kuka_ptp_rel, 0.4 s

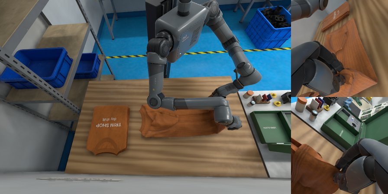R joints 23 38 -22 106 53 -71 -10, 592 -163 145, 1 2 -100, 70 71 2, 1, tips 18 43 121, 25 60 125, 6 60 125, -13 53 121. L joints 39 27 -41 105 84 -84 -53, 446 -44 149, -5 -10 -99, 45 89 -11, 0, tips 18 -45 120, 25 -61 125, 6 -60 125, -13 -54 121. Torso joints 672. Base. Camera 469 -637 957, -39 28 -87, 69 72 -8

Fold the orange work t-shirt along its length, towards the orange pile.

R: PTP_REL {A1 -7.50, A2 6.08, A3 9.99, A4 11.79, A5 5.66, A6 -2.98, A7 0.84}
R: GRIP(0.0)
R: SET_ring({ring_x 0.1, ring_y -0.9, ring_z 0.0})
L: PTP_REL {A1 2.51, A2 -2.47, A3 -0.95, A4 7.73, A5 -2.01, A6 -0.27, A7 12.44}
L: SET_ring({ring_x 0.2, ring_y 1.1, ring_z -0.5})
